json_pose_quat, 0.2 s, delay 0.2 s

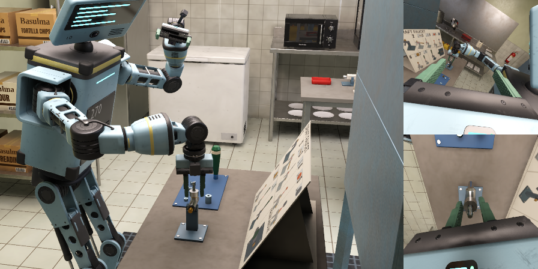R 550 -351 124, 0 0 -100, 95 30 0, 37. L 337 168 506, 21 -97 -12, -94 -23 25, 110. Base. Camera 875 -1691 823, -21 92 -35, 98 22 1
{"right": {"position": [0.550, -0.351, 0.124], "rotation": [0.000, -0.591, -0.806, -0.001], "gripper": 0.037}, "left": {"position": [0.337, 0.168, 0.506], "rotation": [0.479, 0.639, -0.392, 0.457], "gripper": 0.110}, "base": [0.000, 0.000, 0.000]}

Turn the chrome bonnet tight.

{"right": {"rotation": [0.000, -0.155, -0.988, -0.001]}}
